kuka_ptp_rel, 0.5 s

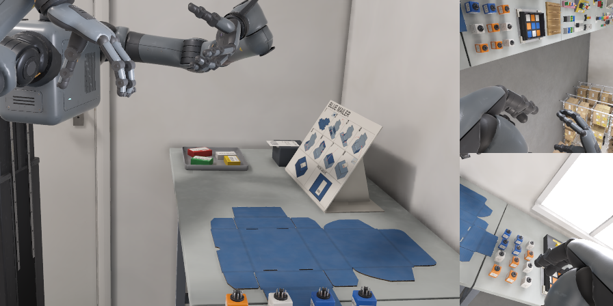R joints -15 71 62 126 89 -103 17, 375 -477 446, 0 0 -100, 100 0 0, 96, tips 17 -13 122, 29 106 123, 6 107 125, -18 107 121. L joints 80 27 -53 70 -43 61 -99, 490 -215 527, -61 -76 22, -35 51 79, 96, tips 17 13 122, 29 -106 123, 6 -107 125, -18 -107 121. Torso joints 746. Base. Camera 763 -1369 600, -16 95 -27, 98 18 5

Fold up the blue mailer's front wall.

R: PTP_REL {A1 0.00, A2 -0.06, A3 0.10, A4 -0.03, A5 0.03, A6 -0.07, A7 -0.07}
L: PTP_REL {A1 -17.56, A2 -1.90, A3 9.25, A4 5.16, A5 35.46, A6 -19.83, A7 15.35}
